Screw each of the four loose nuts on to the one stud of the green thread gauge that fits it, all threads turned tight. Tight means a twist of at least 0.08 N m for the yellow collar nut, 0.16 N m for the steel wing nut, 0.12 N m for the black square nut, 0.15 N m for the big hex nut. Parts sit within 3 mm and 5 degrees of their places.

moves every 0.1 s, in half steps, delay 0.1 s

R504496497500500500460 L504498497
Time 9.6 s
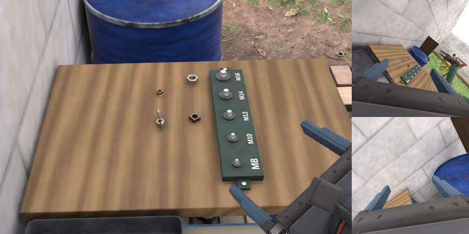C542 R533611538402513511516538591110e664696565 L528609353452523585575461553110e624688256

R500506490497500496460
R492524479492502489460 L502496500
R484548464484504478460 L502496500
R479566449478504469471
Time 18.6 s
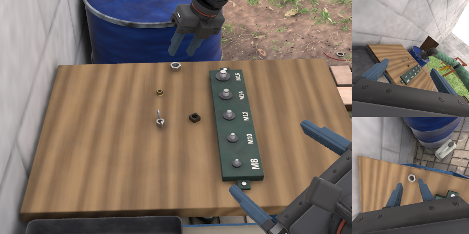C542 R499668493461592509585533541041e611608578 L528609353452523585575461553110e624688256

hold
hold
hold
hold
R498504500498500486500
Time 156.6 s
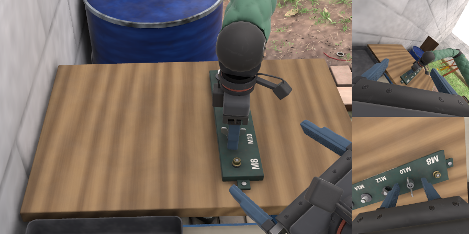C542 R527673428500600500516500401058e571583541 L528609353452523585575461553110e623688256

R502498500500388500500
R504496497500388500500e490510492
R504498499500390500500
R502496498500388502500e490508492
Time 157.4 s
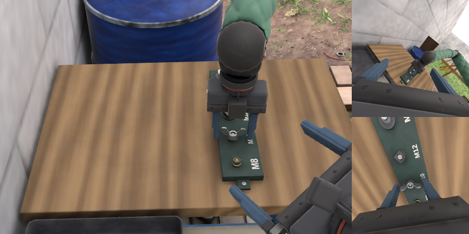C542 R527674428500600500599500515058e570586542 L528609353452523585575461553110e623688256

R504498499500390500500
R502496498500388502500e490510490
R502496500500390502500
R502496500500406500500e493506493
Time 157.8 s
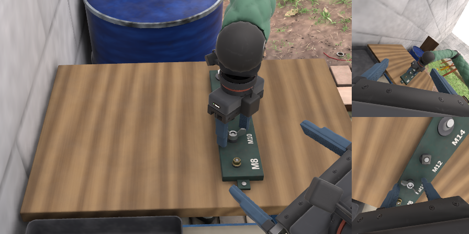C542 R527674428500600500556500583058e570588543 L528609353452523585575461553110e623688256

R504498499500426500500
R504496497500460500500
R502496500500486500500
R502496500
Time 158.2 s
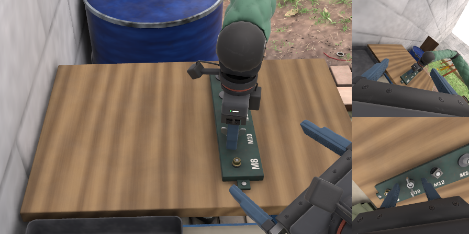C542 R527673428500600500514500599058e570589543 L528609353452523585575461553110e623688256

R502498500500500500460
R504498497500502500460
R502496498500502500460
R502496500500500500461
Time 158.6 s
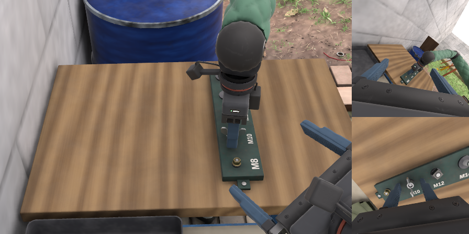C542 R527674427500600500515500599028e570589543 L528609353452523585575461553110e623688256

hold
hold
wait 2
R502496498500546502500e492496489
R502496498500592502500
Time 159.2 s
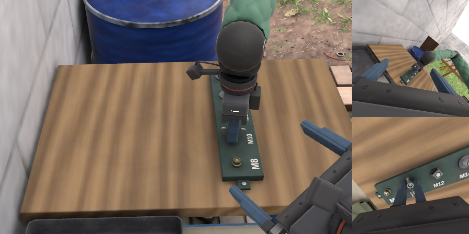C542 R527674428500600500518500598019e570588543 L528609353452523585575461553110e623688256

R502496498500612500500e492494487
R502496500500614500500
R502496500500612500500e492492487
R502496500500612500500
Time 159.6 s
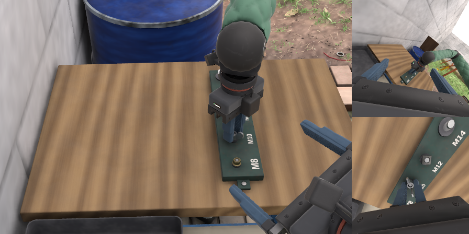C542 R527674428500600500584500554019e571587542 L528609353452523585575461553110e623688256

R502496498500612500500e492492487
R502496498500614500500
R502496498502612500500e489494486
R502496500500610500500
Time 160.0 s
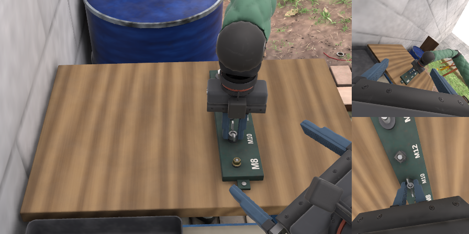C542 R527674428500600500594500465019e570585542 L528609353452523585575461553110e623688256

R502496498500612500500e492492487
R502496500500612500500
R502496498500610500500e492492487
R502496498500610500500
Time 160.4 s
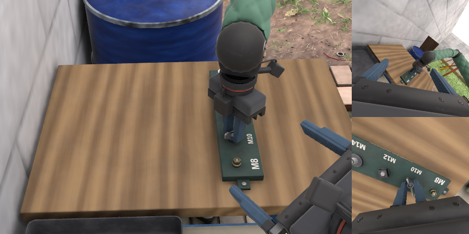C542 R527674428500600500547500412019e570583541 L528609353452523585575461553110e623688256

R502496498500600502500e492492487
R502496500500578502539
R502496500500546500500
R502496500500516500500
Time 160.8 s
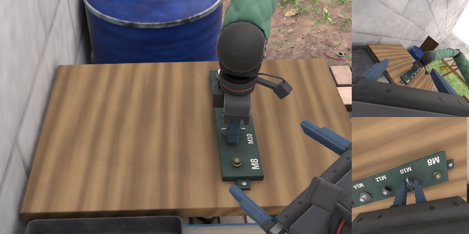C542 R527674428500600500483500401031e570582541 L528609353452523585575461553110e624688256

hold
R504498499500492500500
R504498497500452500500e492500491
R502496498500412500500
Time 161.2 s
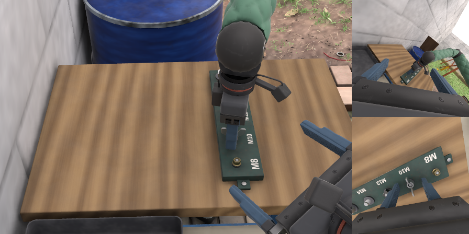C542 R527674428500600500486500401058e571582541 L528609353452523585575461553110e623688256

R502496500500394500500e490512492
R502498500500388500500
R502498500500386500500e491510494
R502496500500388500500
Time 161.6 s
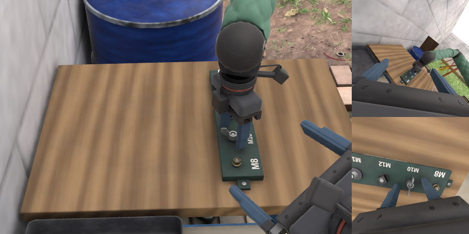C542 R527674428500600500560500420058e570584541 L528609353452523585575461553110e623688256

R504496497500388502500e490510490
R504498497500390502500
R502496498500390500500e490508490
R502496500500390500500
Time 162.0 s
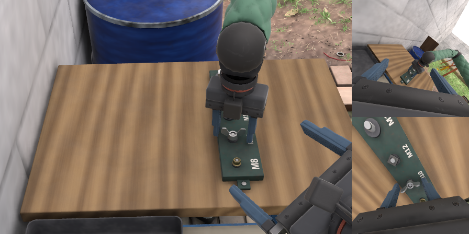C542 R527674428500600500600500491058e570586542 L528609353452523585575461553110e623688256

R502496500500388500500e493508495
R502498500500390500500
R502496498500390500500e490508492
R504498497500390502500
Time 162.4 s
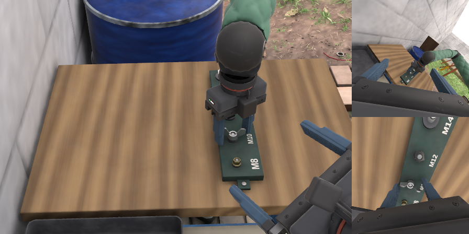C542 R527674428501600500573500568058e570588542 L528609353452523585575461553110e623688256

R502496498500404502500e490506490
R502496500500424500500
R502496500500454500500
R504498499500484500500
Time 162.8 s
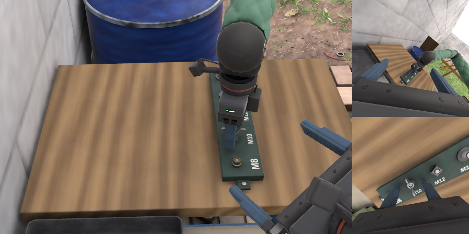C542 R527674428500600500517500598058e570589543 L528609353452523585575461553110e624688256

hold
R502496500500500500460
R502496500500500500460
R502498500500502500460
hold
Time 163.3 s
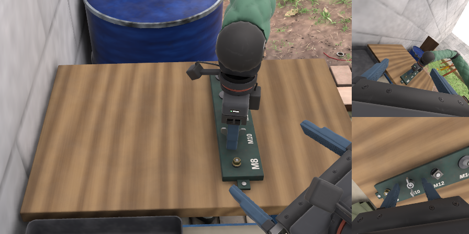C542 R527674428500600500514500599048e570589543 L528609353452523585575461553110e624688256

R504496497500500500463
hold
hold
hold
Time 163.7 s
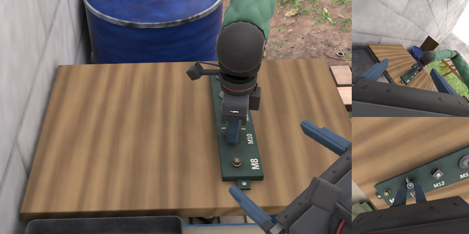C542 R527674428500600500515500599019e570589543 L528609353452523585575461553110e624688256

hold
hold
R504496499500546500500e492498487
R504496499500592500500
R504496497500610500500e492494487
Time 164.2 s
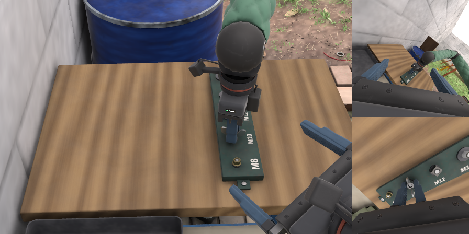C542 R527674428500600500546500589019e570588543 L528609353452523585575461553110e623688256

R504496497500610500500
R502496498500612500500e492494489
R502496498500612500500
R502496498500610500500e492494487
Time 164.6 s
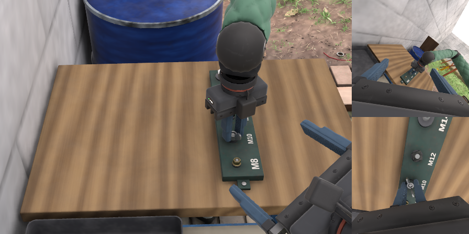C542 R527674428500600500597500526019e570587542 L528609353452523585575461553110e623688256

R502496498500612500500
R502496498500610500500e492492487
R502496498500614500500
R502496498500612500500e492494489
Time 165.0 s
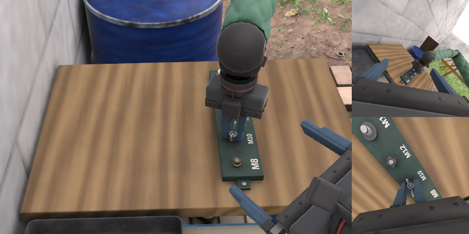C542 R527674428500600500584500446019e570585541 L528609353452523585575461553110e623688256

R502496498500612500500
R502496498500612500500e492492487
R502496498500610500500
R502496498500602500500e492494487
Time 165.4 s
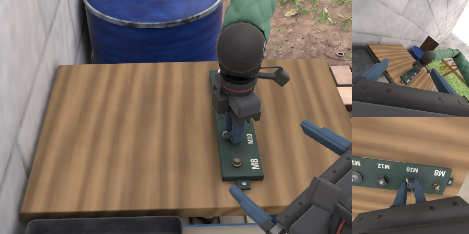C542 R527674428501600500508500400019e570583541 L528609353452523585575461553110e623688256

R502496498500584502539
R502496498500550502500
hold
hold
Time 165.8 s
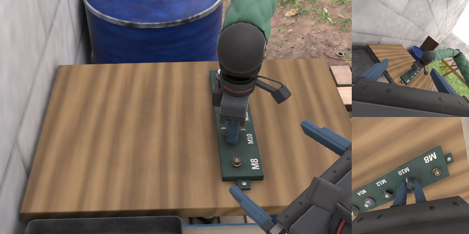C542 R527674427500600500477500403050e570582540 L528609353452523585575461553110e623688256

hold
hold
R502496502500492500500
R502496500500454500500e493504493
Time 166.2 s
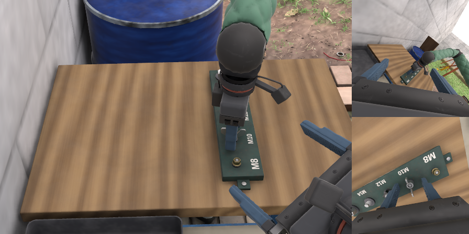C542 R527674428500600500479500402058e570582541 L528609353452523585575461553110e623688256

R502496500500412500500
R504498499500392500500e490512492
R504498499500388500500
R502496498500388500500e490508492
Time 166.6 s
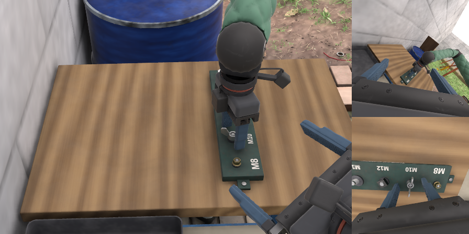C542 R527674428500600500550500413058e571584541 L528609353452523585575461553110e623688256

R502496498500388500500
R502496498500388500500e490508492
R502498500500390500500
R502496500500386502500e493508493
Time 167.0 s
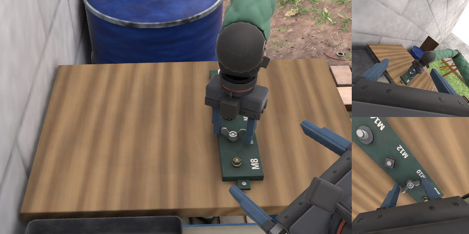C542 R527674428500600500599500488058e570586542 L528609353452523585575461553110e623688256

R502498500500388502500
R504496497500388500500e490508492
R504498497502390500500
R502496500500388500500e490510490
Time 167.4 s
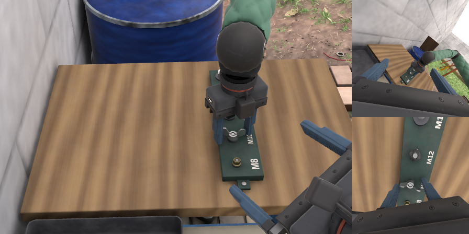C542 R527674428500600500576500565058e570587542 L528609353452523585575461553110e624688256

R502498500500392500500
R502496500500398500500e493508493
R504496499500416500500
R502496498500450500500
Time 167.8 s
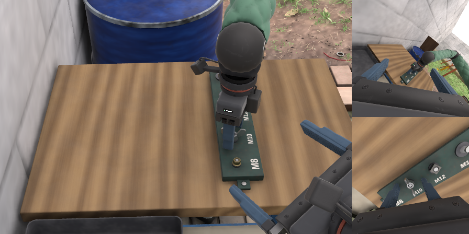C542 R527674428500600500522500598058e570589543 L528609353452523585575461553110e623688256

hold
hold
R504496499500500500460
R504496499500500500460
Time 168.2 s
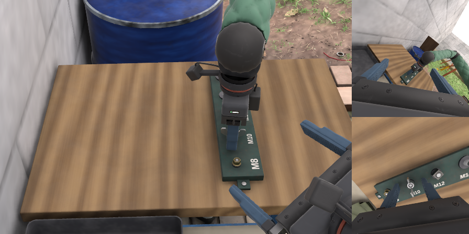C542 R527674428501600500514500599041e570589543 L528609353452523585575461553110e623688256

R502496500500500502460
R502498500500502502469
hold
R502498498500500500500
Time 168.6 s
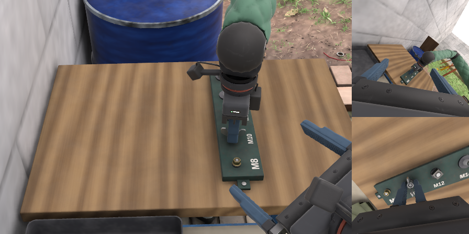C542 R527674428500600500514500599019e570589543 L528609353452523585575461553110e623688256

hold
hold
R502498500500546500500e492496489
R502498500500592500500
R502498500500610500500e492494489
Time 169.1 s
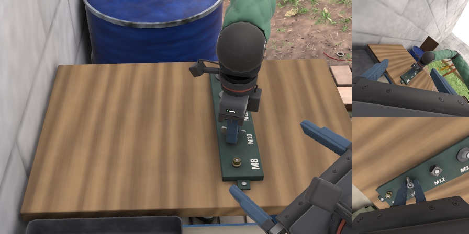C542 R527674428500600500545500589019e570588542 L528609353452523585575461553110e623688256

R502498498500614500500
R502498498500614500500e492494487
R502498498500610500500
R502498500500612502500e492496487
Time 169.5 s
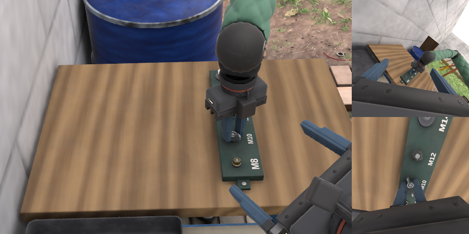C542 R527674428500600500596500527019e570587542 L528609353452523585575461553110e623688256

R502498500500612502500e492494487
R502498500500614500500e492492487
R502498500500612500500
R502498498500612500500e492494487
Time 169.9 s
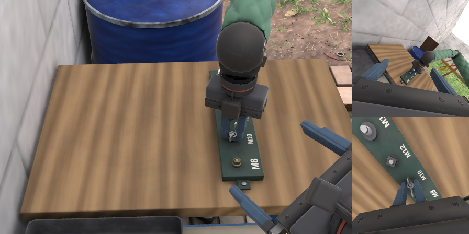C542 R527674428500600500578500438019e570585542 L528609353452523585575461553110e623688256

R502498498500614500500
R502498498500610500500e492492487
R502498500500608500500
R502498500500592500500e492494487
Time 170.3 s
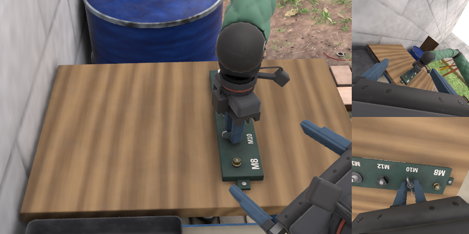C542 R527674428500600500518500402019e570583541 L528609353452523585575461553110e623688256

R502498500500576500539
R502498498500544500500
hold
hold
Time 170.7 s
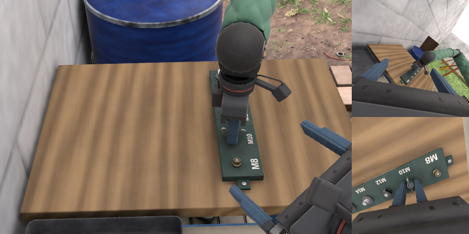C542 R527674428500600500483500401044e570582541 L528609353452523585575461553110e623688256

R504496499
hold
R502496500500494502500
R502496500500454502500
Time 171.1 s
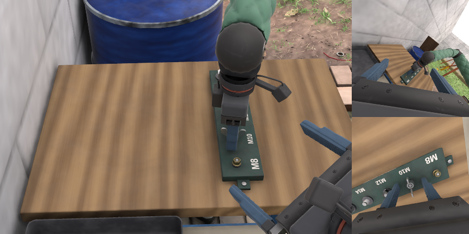C542 R527674428500600500485500401058e570582541 L528609353452523585575461553110e623688256

R502496500500412500500e490510490
R502498500500392500500
R502496498500390500500e490508492
R504498497502388500500
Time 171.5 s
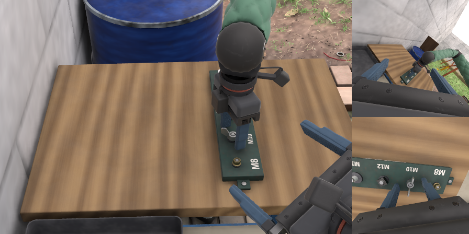C542 R527674428500600500555500416058e570584541 L528609353452523585575461553110e623688256

R504496497500390500500e490508492
R502498500500390500500
R502496500500390502500e493510493
R502496500500386500500
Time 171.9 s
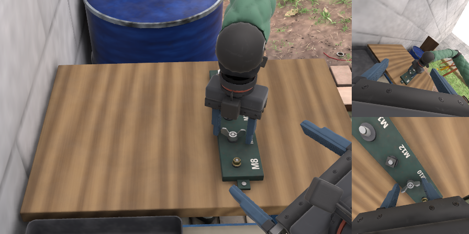C542 R527674428500600500599500484058e570586542 L528609353452523585575461553110e623688256

R502496498500390500500e490508492
R502498498500388500500
R504498499500388500500e490510490
R504498499500386500500
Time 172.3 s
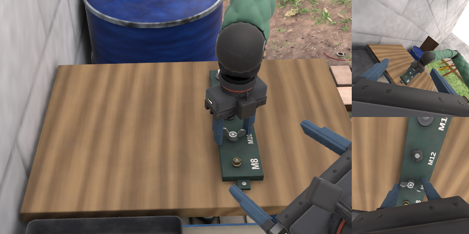C542 R527674428501600500578500562058e570587542 L528609353452523585575461553110e624688256

R502494498500392502500e493508495
R502496500500408502500
R504498499500428500500e493504493
R504498499500458500500
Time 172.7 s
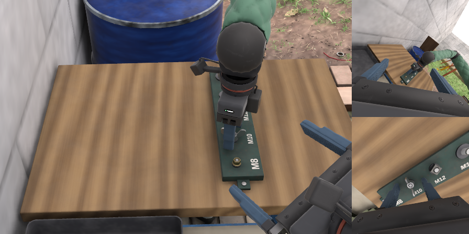C542 R527674428500600500517500599058e570589543 L528609353452523585575461553110e623688256

R502496498500484500500
R502496498500498500500
R502496500500500500460
R502498500500502500460
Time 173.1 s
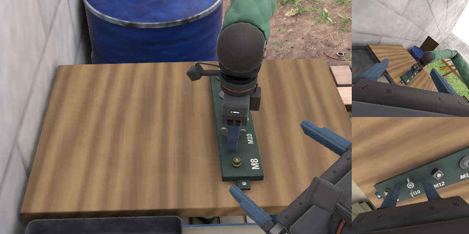C542 R527674428500600500514500599058e570588543 L528609353452523585575461553110e623688256

R502498500500502500460
R502496498500500500460
R504496497500500500467
hold
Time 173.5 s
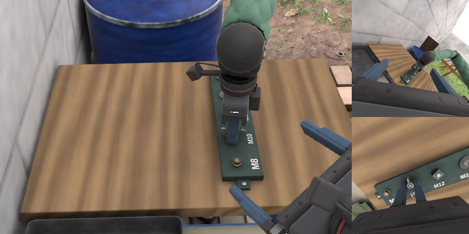C542 R527674428500600500514500599019e570589543 L528609353452523585575461553110e623688256

hold
hold
R504496499500546500500
R504496499500592500500e492496487
R504496499500612500500
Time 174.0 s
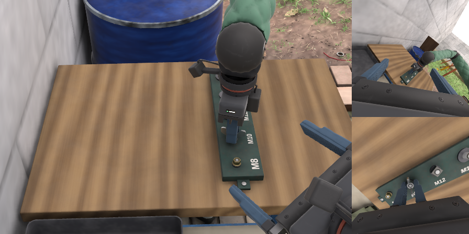C542 R527674428500600500555500584019e570588542 L528609353452523585575461553110e623688256

R504496497500610500500e492494487
R504496497500612500500
R502496498500614500500e492494489
R502496498500612500500
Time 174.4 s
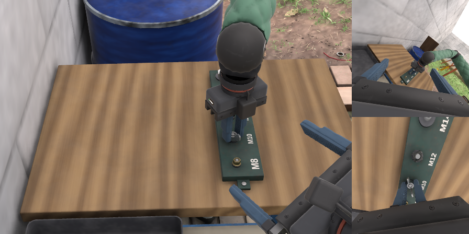C542 R527674428500600500597500525019e570587542 L528609353452523585575461553110e623688256

R502496498500610500500e492494489
R502496498500614500500
R502496498500614500500e492492487
R502496498500610500500
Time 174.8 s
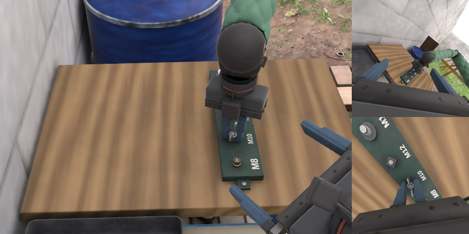C542 R527674428500600500584500446019e570585541 L528609353452523585575461553110e623688256

R502496498500610500500e492494487
R502496498500612500500
R502496498500608500500e492494489
R502496498500592500500
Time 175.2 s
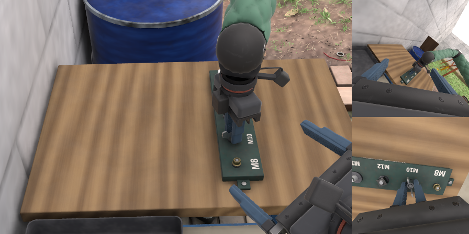C542 R527674428500600500519500402019e570583541 L528609353452523585575461553110e623688256

R502496498500578502500
R504496499500570502500e494494491
R504496499500570500500
R504496497500560500500
